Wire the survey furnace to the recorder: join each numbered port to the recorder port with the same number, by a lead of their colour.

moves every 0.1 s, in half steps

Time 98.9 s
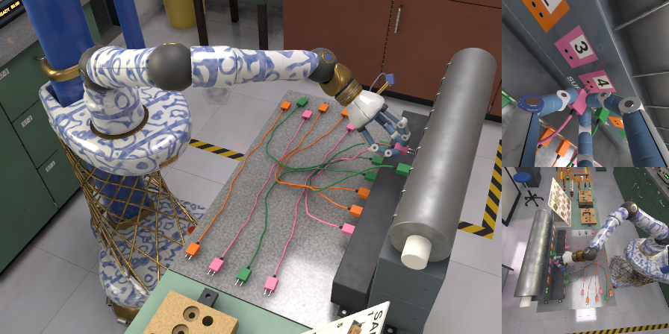C547 R575694445569557455479456413017t500480646i508505642m482510646e456638450

R515500492
R512500493
R511500496
R509500495
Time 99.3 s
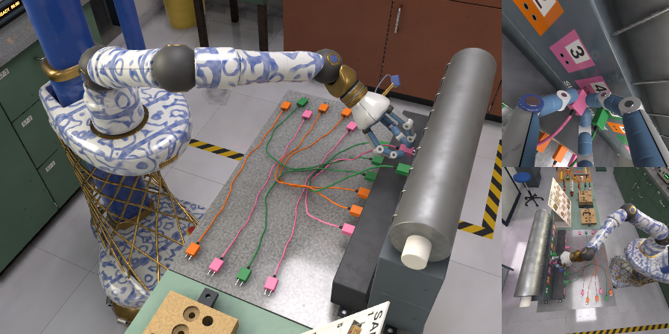C547 R577694443569557455480456413017t500480646i508505642m482509646e458640451

R509500495t500509497i498499499m510492495
R509502495t500510496i496497498m513491494
Rt500512495i494496497m515490493
Rt500513494i494496496m516488491
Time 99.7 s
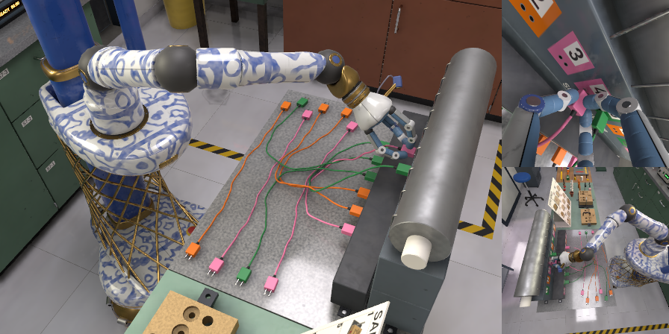C547 R578694443569557455480456413012t500482645i503502640m483511646e458640451

Rt500514493i494496495m518486489
Rt500514493m519485489
hold
R506498496t500514493i498499499m518485488
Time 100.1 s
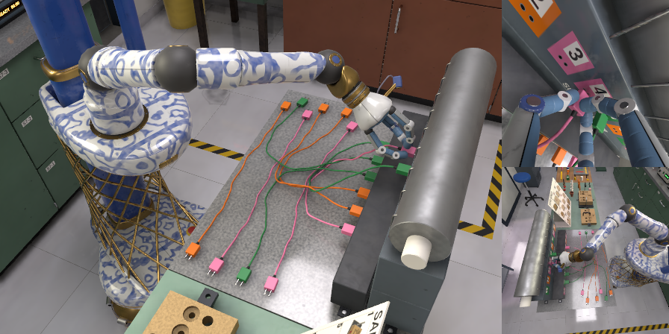C547 R578694443569557455479456413009t500482645i500500637m484511646e458640451

R510498494
R512500493
R515500492
R516500490i499500500m518485489
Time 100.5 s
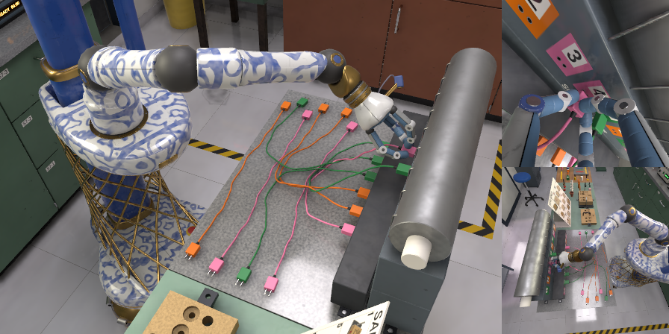C547 R579694443569557455480456412010t500482645i499500636m483511645e459641451

R519502489m520488489
hold
R516502490
Ri499499500m519485489
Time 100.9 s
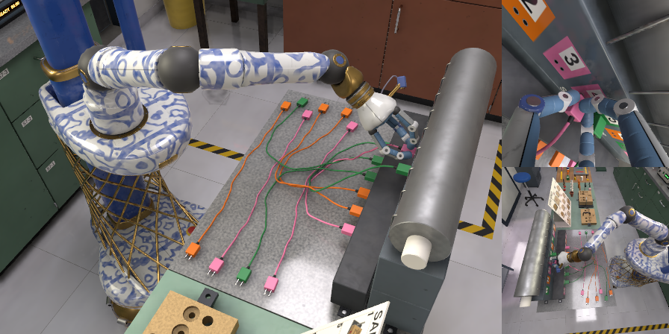C547 R580694442569557455480456412009t500483644i499500637m484512645e460642452

hold
hold
R503502495t500506497m510492495
R500502496t500501500i500501500m501500500
R500500496t500499500i501501500m499500500
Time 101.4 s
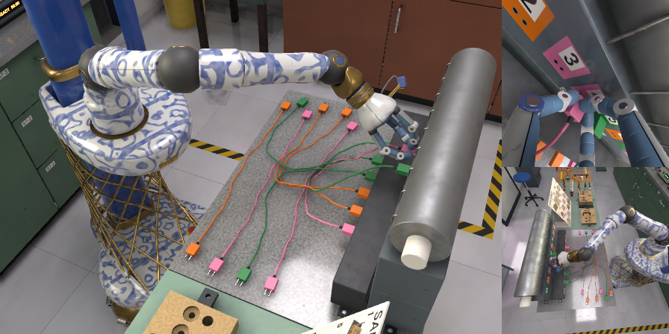C547 R580694442569557455480456413010t500482644i499500637m484513646e460641452

Rt500499500i502501500m499501500
Rt500498499i503501500m498501499
R498500499m498501500
R497500501
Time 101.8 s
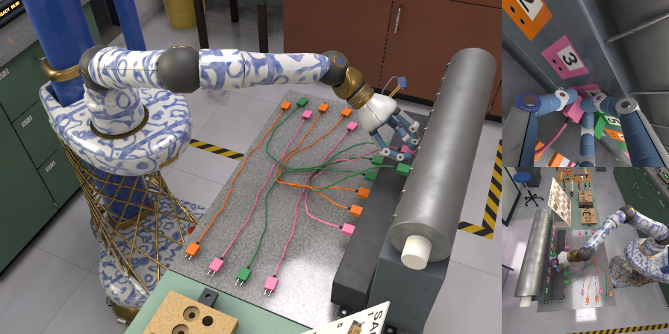C547 R580694442569557455479456413014t500479644i501501637m482514645e460641452

R495500502500498500500i501501500m500499500
R488502503501496498500m501499500
R481502507503494499500e478496481
R476502508503492499500
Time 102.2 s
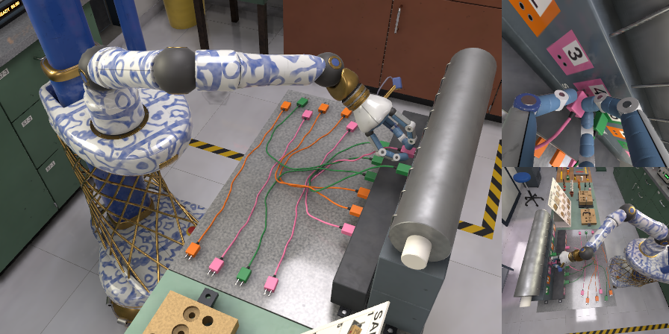C547 R578694443571557457481457412015t500479644i502502637m482514645e457640450

R474502508503492499500t500494503i512507510m499497501
R474502508503492499500i510506510m501496501
R476504508503492499500
R486502506m503497500
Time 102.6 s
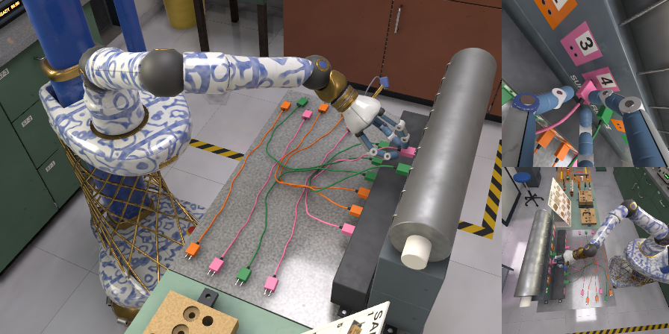C547 R573695445573557462486458410024t500474647i512507646m482510646e452638446

Rm504498500
R500500500m504498500
Rt500506498i494496497m505497498
R501500498t500518493i480488487m518489488
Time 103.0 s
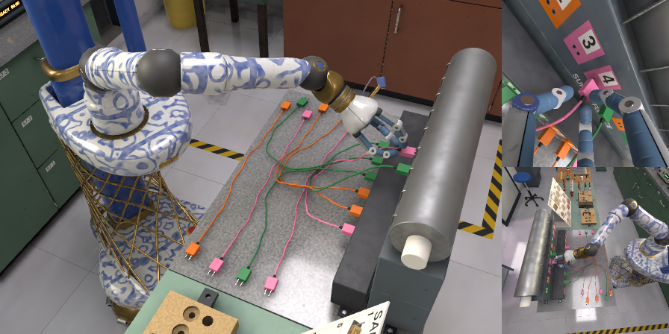C547 R572695445574557463487458410020t500474646i512507646m487508646e451638445

R503500499t500505500i501500500m501500500
R508500497t500500502m496502503
R511498496t500498503
R514498494t500502501
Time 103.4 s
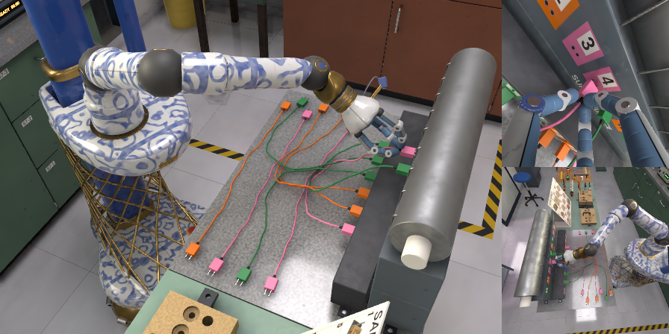C547 R573695444574557463487458410012t500481646i509505645m488505645e452638446

R515500492t500504500
R517502488t500510495i486492492m515495493
R519502487t500508495i487493493m514497494
R522500486t500503498i495497498m509501498
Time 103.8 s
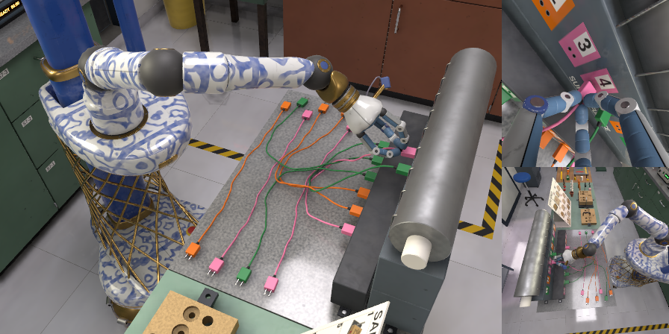C547 R575694444573557463487458410004t500486644i503501641m488502644e453639446

R519502487501500498500t500501500i502501502
R518502486
R520504485
R522504486
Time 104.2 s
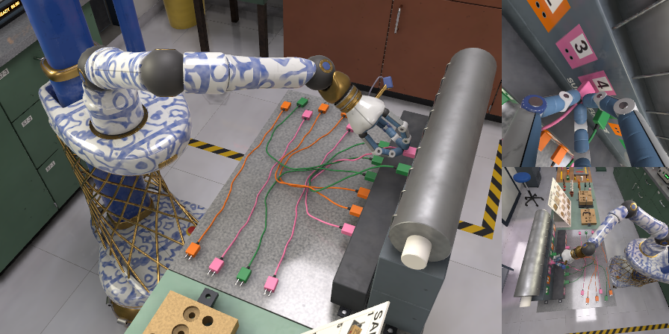C547 R575694443573558464487459410007t500484645i505502643m487499643e453639447

R523506489
R522506491
R520508492m506503500
R511508496t500503500i502502501m504504501
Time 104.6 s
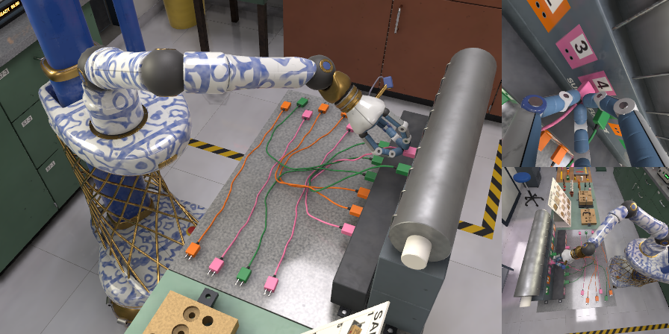C547 R575694443573558464487459410007t500484645i505502643m487499643e453639447

R500506500t500499501i508505503m499507503
R488504506t500496501i512508503m495509503e489498490
R480500508t500496501i510506502m494507503
R477494511t500493501i509505501m492508502
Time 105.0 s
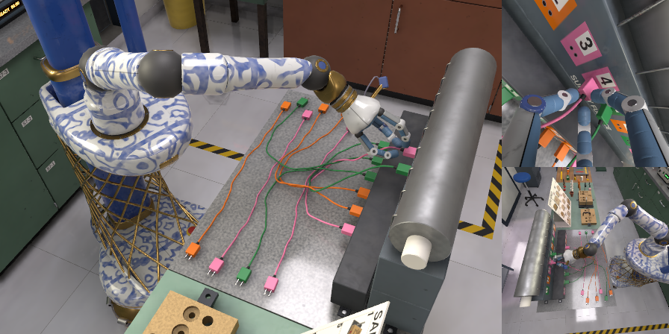C547 R573695445574557463487459410021t500481646i515509646m483507646e452638445

R477492511t500497500i504502500m497504501
R482492509t500494500i506503500m496504500
R487494505m497502500
Rt500497500
